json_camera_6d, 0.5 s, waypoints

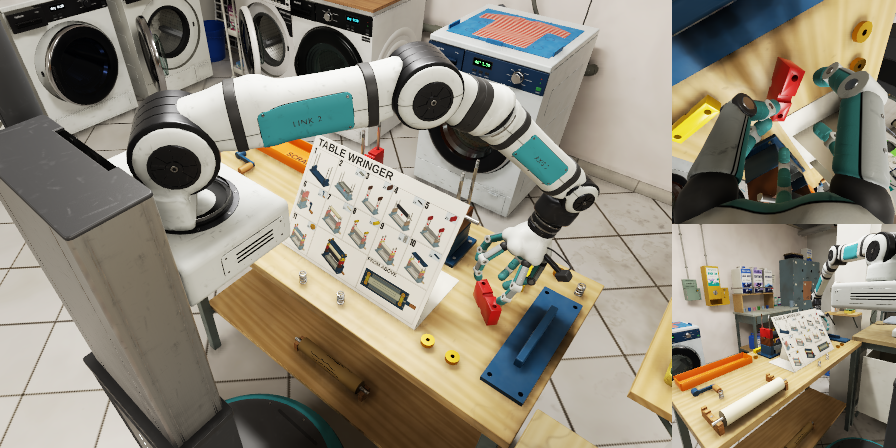R 355 118 1044, -35 73 59, -83 -53 17, 74, tips 0 -21 147, 61 -20 147, 29 39 146, -38 53 147, -23 -8 148. Base. Camera 879, -1 -75 -67
{"arm": {"position": [0.355, 0.118, 1.044], "rotation": [-0.438, 0.430, -0.789, -0.828, -0.535, 0.168], "gripper": 0.074, "thumb": [0.000, -0.021, 0.147], "index": [0.061, -0.020, 0.147], "middle": [0.029, 0.039, 0.146], "ring": [-0.038, 0.053, 0.147], "little": [-0.023, -0.008, 0.148]}, "base": [0.000, 0.000, 0.000]}

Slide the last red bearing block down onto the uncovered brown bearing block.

{"arm": {"position": [0.356, 0.129, 1.048], "rotation": [-0.438, 0.430, -0.789, -0.828, -0.535, 0.168], "gripper": 0.075, "thumb": [0.000, -0.021, 0.147], "index": [0.064, -0.021, 0.146], "middle": [0.029, 0.040, 0.146], "ring": [-0.039, 0.054, 0.147], "little": [-0.019, -0.007, 0.147]}, "base": [0.000, 0.000, 0.000]}
